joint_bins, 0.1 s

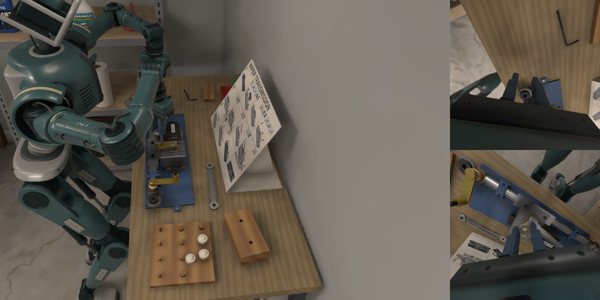R joints 106 44 -89 124 -74 93 -145, 346 -141 168, 0 -1 -100, -71 70 0, 23. L joints 91 69 -84 130 94 -95 -59, 341 261 112, 0 0 -100, 87 -50 0, 27. Torso joints 374. Base. Camera 395 -1144 928, 13 75 -65, 99 -14 4

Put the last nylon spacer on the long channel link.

125 125 127 127 126 126 125 0 128 128 128 128 128 128 128 64 128 128 128 128
